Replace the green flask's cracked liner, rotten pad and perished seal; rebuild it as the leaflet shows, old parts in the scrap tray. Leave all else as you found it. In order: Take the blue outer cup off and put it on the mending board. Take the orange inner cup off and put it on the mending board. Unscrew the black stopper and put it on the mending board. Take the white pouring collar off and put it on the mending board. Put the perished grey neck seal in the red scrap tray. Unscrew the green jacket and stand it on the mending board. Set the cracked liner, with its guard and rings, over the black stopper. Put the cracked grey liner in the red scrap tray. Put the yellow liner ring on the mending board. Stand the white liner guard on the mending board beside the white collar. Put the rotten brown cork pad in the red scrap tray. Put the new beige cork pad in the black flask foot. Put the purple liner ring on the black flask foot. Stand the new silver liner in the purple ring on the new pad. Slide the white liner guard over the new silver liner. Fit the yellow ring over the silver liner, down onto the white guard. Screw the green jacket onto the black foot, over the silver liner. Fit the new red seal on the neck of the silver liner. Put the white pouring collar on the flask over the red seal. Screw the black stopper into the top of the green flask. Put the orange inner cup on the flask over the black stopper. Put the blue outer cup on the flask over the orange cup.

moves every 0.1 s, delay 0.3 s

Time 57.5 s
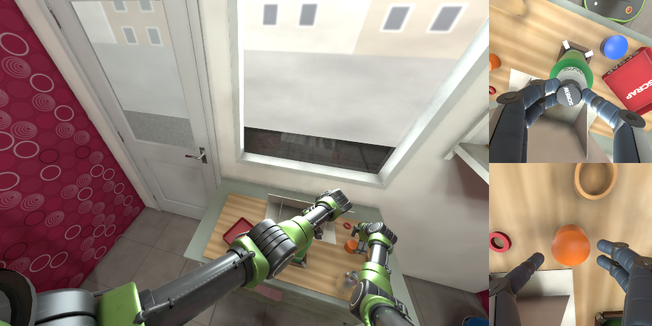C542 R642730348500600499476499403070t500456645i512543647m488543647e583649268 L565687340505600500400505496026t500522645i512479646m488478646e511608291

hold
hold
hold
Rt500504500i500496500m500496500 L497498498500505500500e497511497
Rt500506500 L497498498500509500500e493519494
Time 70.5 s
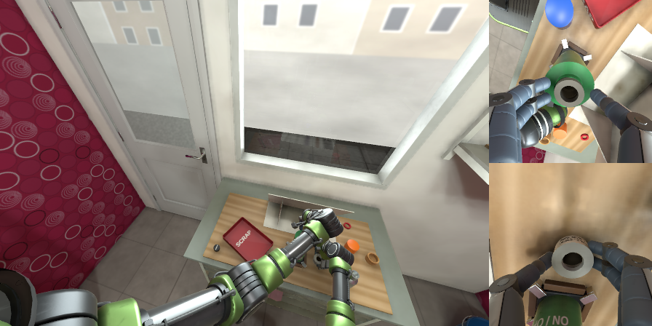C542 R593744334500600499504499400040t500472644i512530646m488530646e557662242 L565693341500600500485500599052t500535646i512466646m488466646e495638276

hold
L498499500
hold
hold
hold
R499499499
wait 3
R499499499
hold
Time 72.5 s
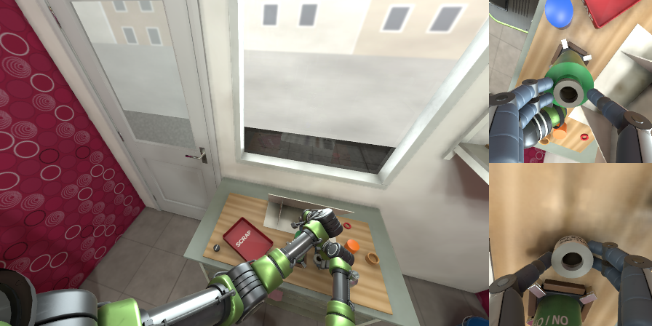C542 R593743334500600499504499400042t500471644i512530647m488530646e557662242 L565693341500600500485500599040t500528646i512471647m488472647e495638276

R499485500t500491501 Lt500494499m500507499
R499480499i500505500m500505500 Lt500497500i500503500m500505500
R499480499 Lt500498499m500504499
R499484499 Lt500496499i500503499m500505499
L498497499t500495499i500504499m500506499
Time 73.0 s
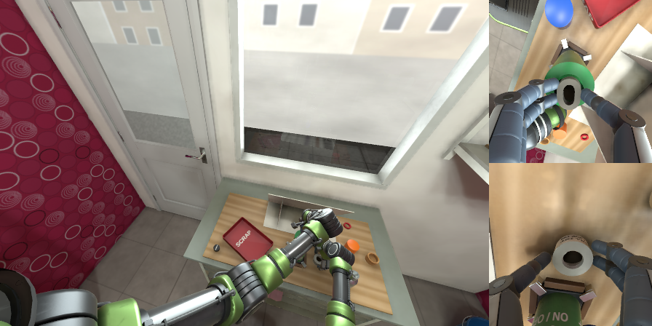C542 R592742334500600499504499400057t500463645i512537647m488538647e556662241 L565693341500600500485501599026t500521644i512477646m488477646e495638276

L498493499t500495499i500505499m500507499
R499498499 L498487500i500504499
L499482500
L499482499t500498500
L499484498t500498500
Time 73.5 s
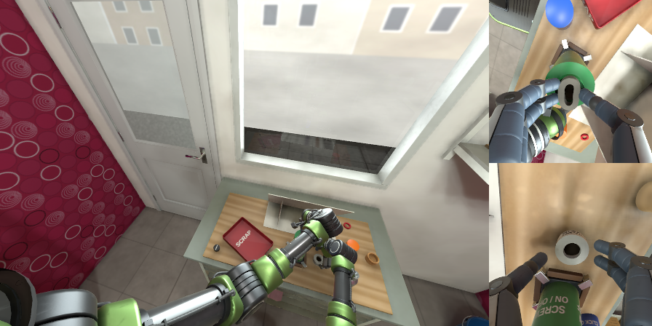C542 R592736334500600499504499400062t500460645i512539647m488539647e556662240 L565692341500600499485501599023t500519644i512478646m488478647e494638276

L499489498i500502500
hold
hold
R499499500
Lt500498500
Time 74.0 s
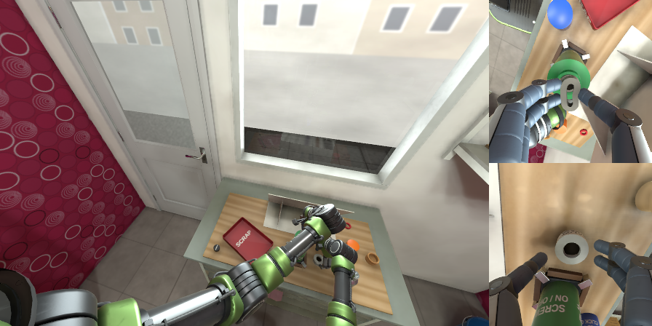C542 R593736333500600499504499400062t500460645i512539647m488539647e556662240 L565686341500600500485500599019t500518644i512481646m488482646e495638276

Lt500499500i500501500m500502500
L499498499
R499498499e500505500 Le502504501
Re499510499 Lt500499500i500501500e502508501
R499499499e499515498 Lm500501499e502512501
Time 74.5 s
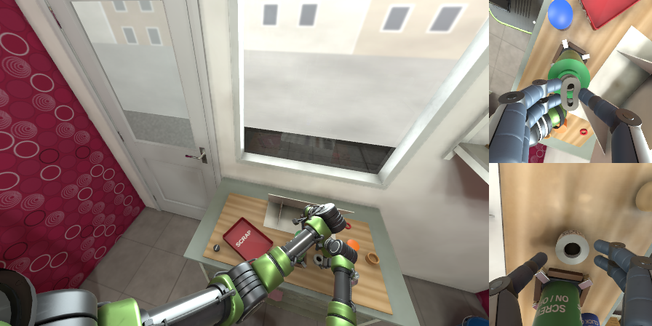C542 R592736334500600499504499400062t500460645i512539647m488539647e556662240 L565685341500600500485500599020t500518645i512481646m488482647e495638276

R499500499e499514499 L499499499e502511501
Re500510500 Lt500499500i500501500e502507501
hold
Lm500502500
Li500501500
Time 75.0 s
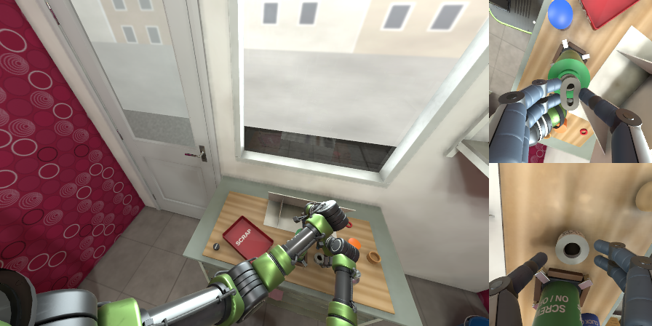C542 R592732334500600499504499400062t500460645i512539647m488539647e555662239 L565681341500600500485500599021t500519645i512480646m488481646e495637276

hold
hold
L496494500
L492490502500499500500
L482490506500497500500
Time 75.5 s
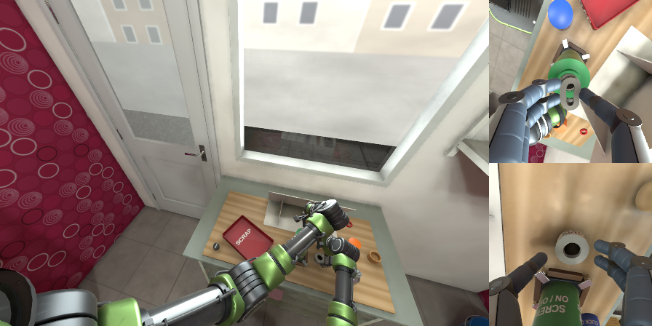C542 R592731334500600499504499400062t500460645i512539647m488539647e555662239 L565680341500600500485500599022t500519646i512480647m488481647e495637276

L470496510500495500500
L457506515500492500500
L447517519500490500500
L442525521500487500500
L441531522500486500500
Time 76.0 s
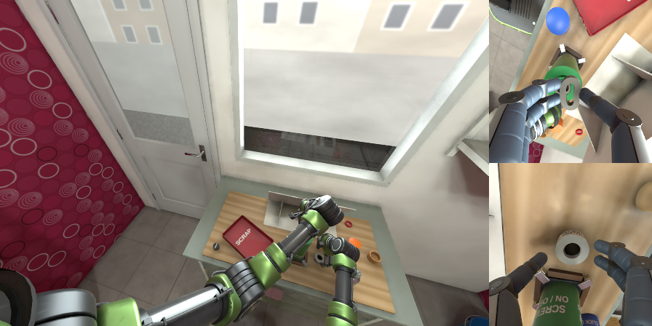C542 R592731334500600499504499400062t500460645i512539647m488539647e555662239 L558678343500600500481500598022t500519646i512480647m488481647e493639277

L444536521500484501500
L447541519500484501500
L453548516500484501500
L458553514501484500500
L466559511501485500500
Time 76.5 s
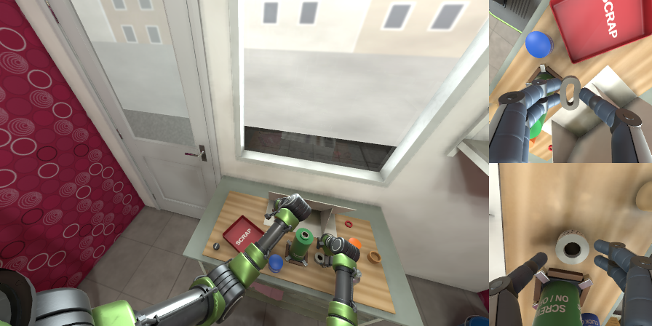C542 R593731334500600499504499400062t500460645i512539647m488539647e556662239 L535690353500600499462501592022t500519646i512480647m488481647e481646277

L474562509501486500500
L483564505500489500500
L490561503500491500500
L495554500
L497546499
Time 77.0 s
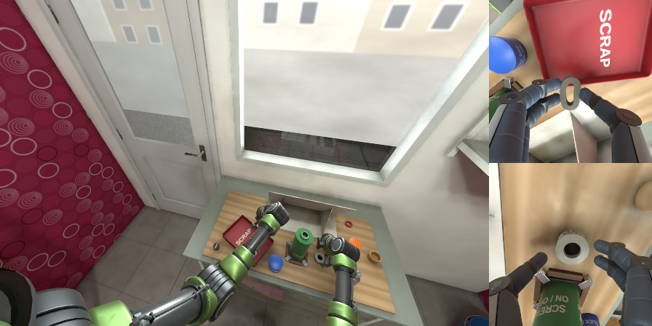C542 R593731334500600499504499400062t500460645i512539647m488539647e556662239 L520714359500600499442501582022t500519646i512480647m488481647e474649279

L498534499
L499523499
L499515499
L499510499
L499506498
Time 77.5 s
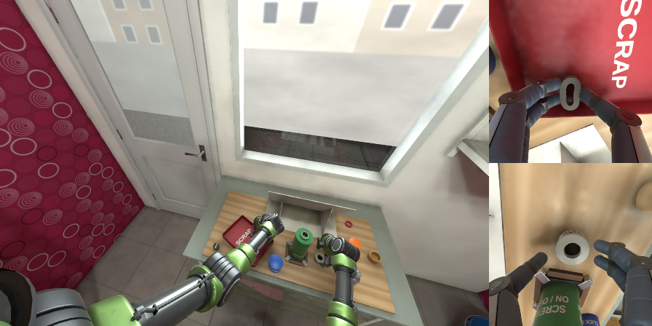C542 R593731333500600499504499400062t500460645i512539647m488539647e556662239 L518736359500600499437501578022t500519646i512480647m488481647e478643285

hold
hold
Lt500499500
hold
hold
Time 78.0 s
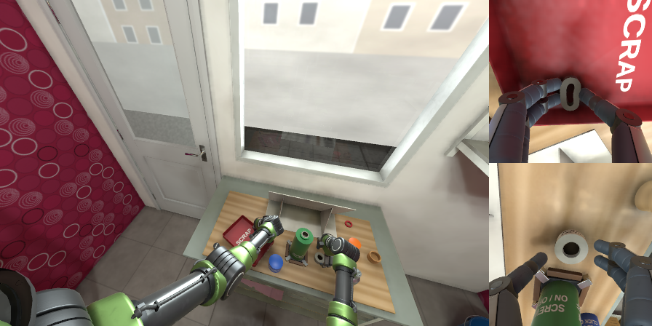C542 R593731334500600499504499400062t500460645i512539647m488539647e556662240 L519738360500600500437500578021t500519645i512480647m488481647e481640289

L499500500500500500500
hold
hold
L499500499
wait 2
L499499499
